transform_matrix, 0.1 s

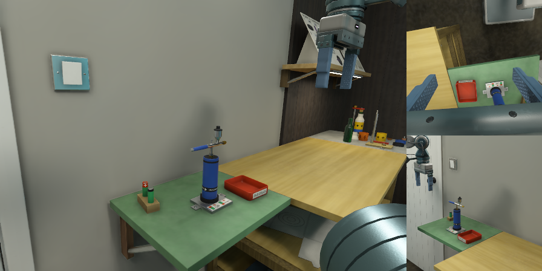R 266 -319 1187, 0 0 -100, 0 100 0, 110. Base. Camera 56 215 1174, 75 -63 -21, -64 -77 3
matrix: -1.000 0.000 0.002 0.266 0.000 1.000 0.000 -0.319 -0.002 0.000 -1.000 1.187; gripper: 0.110
base: 0.000 0.000 0.000

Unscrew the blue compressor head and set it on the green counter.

matrix: -1.000 0.000 0.000 0.268 0.000 1.000 0.000 -0.319 0.000 0.000 -1.000 1.186
base: 0.030 -0.001 -0.075
